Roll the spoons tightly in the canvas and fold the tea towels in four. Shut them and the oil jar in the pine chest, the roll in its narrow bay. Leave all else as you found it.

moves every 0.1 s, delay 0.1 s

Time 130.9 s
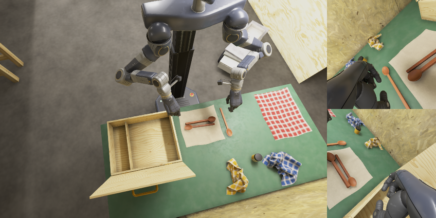C567 R517744346500600500555500417012t518528606i517566608m506543574r490540566l479539560e441732398 L611763365500600500491500600011t518472607i517435608m507457574r490460566l479461559e662725449

L532489512500504500500e510475533
L532489512500504500500e508473532
L532490512500503500500
L533491512500503500500
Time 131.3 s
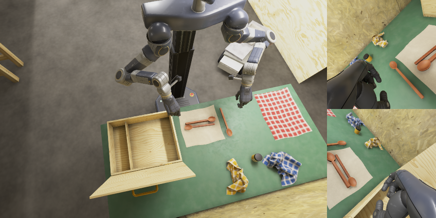C567 R517744346500600500555500417012t518528606i517566608m506543574r490540566l479539560e441732398 L625759369500600500496500600011t518472607i517435608m507457574r490460566l479461559e665714464

L533491512500504500500
L532491512500504500500
L532491512500504500500
L532490511500503500500
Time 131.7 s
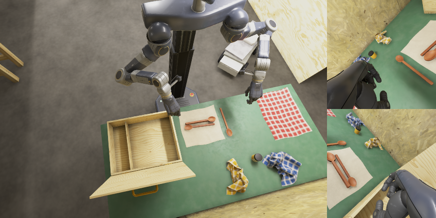C567 R517744346500600500555500417012t518528606i517566608m506543574r490540566l479539560e441732398 L640755374500600500502500600011t518472607i517435608m507457574r490460566l479461559e663706476

L532491512500503500500e495485518
L532491512500504500500e495487517
L533491512500504500500e495491513
L531491511500504500500
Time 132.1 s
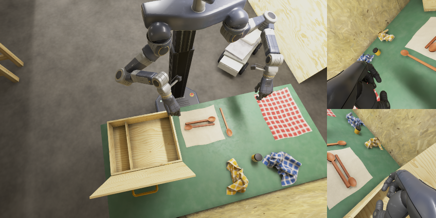C567 R517744346500600500555500417012t518528606i517566608m506543574r490540566l479539560e441732398 L652751379499600500507500600011t518472607i517435608m507457574r490460566l479461559e662701481

L525492510500503499500
L518494507500502499500
L509497504
hold
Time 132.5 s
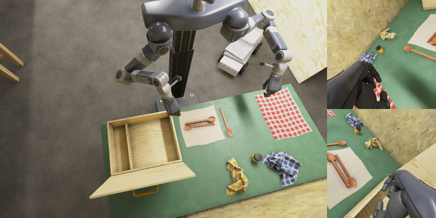C567 R517744346500600500555500417012t518528606i517566608m506543574r490540566l479539560e441732398 L663748382500600500511500599011t518472607i517435608m507457574r490460566l479461559e660700485

hold
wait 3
L498500501
hold
hold
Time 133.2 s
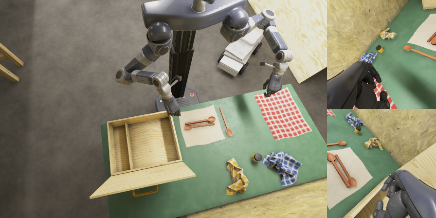C567 R517744346500600500555500417012t518528606i517566608m506543574r490540566l479539560e441732398 L662749382500600500511500599011t518472607i517435608m507457574r490460566l479461559e660700485

hold
R507501501500497500500
R515503501500494500500
R524506501500492500500
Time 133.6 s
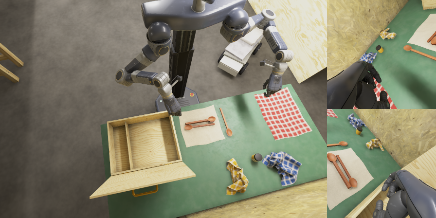C567 R520744346500600500559500419012t518528606i517566608m506543574r490540566l479539560e442732395 L662749382500600500511500599011t518472607i517435608m507457574r490460566l479461559e660700485

R531507501500490500500
R534507501500488500500
R534507501499488500500
R534507501499488500500e516497475
